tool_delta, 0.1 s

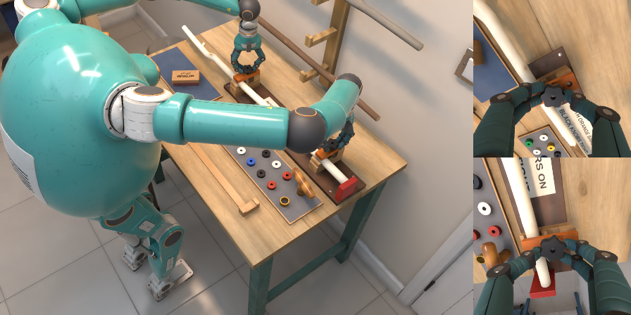R 286 1002 799, 2 100 -1, 89 -1 46, 26, tips 0 -23 145, 12 24 146, -12 18 145. L 32 1002 1145, -1 100 0, 100 1 7, 28, tips 0 25 145, 12 -19 145, -12 -21 146. Base. Camera 1849, 0 80 60, 100 0 0

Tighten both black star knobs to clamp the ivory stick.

R502501500500500499504t500497500i500503500m500502500 L500500500500500500485t500477491i500515495m500516494 B500500500
